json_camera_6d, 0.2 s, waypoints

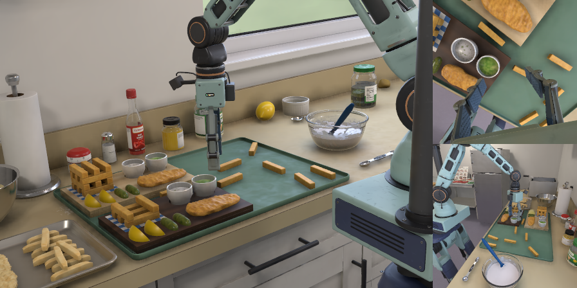R -3 25 1331, 5 95 32, 5 -32 94, 89. Base. Camera 541, -6 -95 -32
{"arm": {"position": [-0.003, 0.025, 1.331], "rotation": [-0.997, 0.032, 0.069, 0.055, -0.323, 0.945], "gripper": 0.089}, "base": [0.000, 0.000, 0.000]}

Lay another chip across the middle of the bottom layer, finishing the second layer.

{"arm": {"position": [0.030, 0.014, 1.357], "rotation": [-0.993, 0.088, -0.078, -0.101, -0.308, 0.946], "gripper": 0.089}, "base": [0.000, 0.000, 0.000]}
